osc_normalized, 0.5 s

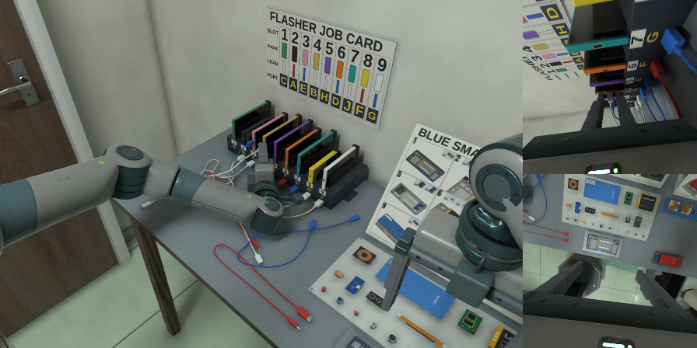R 490 -326 287, 0 0 -100, 0 -100 0, 128. L 847 266 93, 75 66 0, 0 0 -100, 26. Base. Camera 156 -312 756, 59 50 -64, 64 -77 -1

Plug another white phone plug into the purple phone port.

[0.000, 0.000, 0.000, 0.000, 0.000, 0.000, -1.00, -0.061, -0.053, 0.013, -0.027, -0.005, -0.028, 0.68, -0.002, 0.000, 0.001]
